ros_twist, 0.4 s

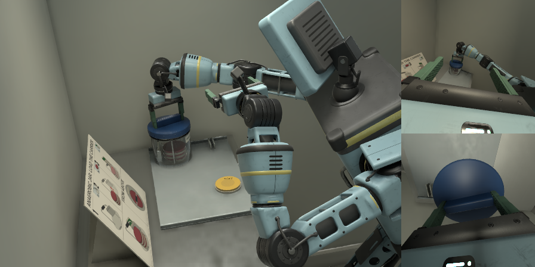R 627 -531 169, 0 -1 -100, 92 40 -1, 100. L 426 19 512, 26 -96 -7, -96 -27 7, 110. Base. Camera 526 1376 1098, -1 -89 -46, -99 6 -10

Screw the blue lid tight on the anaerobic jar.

right_twist: {linear: {x: 0.000, y: 0.000, z: -0.003}, angular: {x: 0.00, y: 0.00, z: -0.13}}
right_gripper: {position: 0.090}
left_twist: {linear: {x: 0.000, y: 0.000, z: 0.000}, angular: {x: 0.00, y: 0.00, z: 0.00}}
left_gripper: {position: 0.110}
cmd_vel: {linear: {x: 0.000, y: 0.000}, angular: {z: 0.000}}
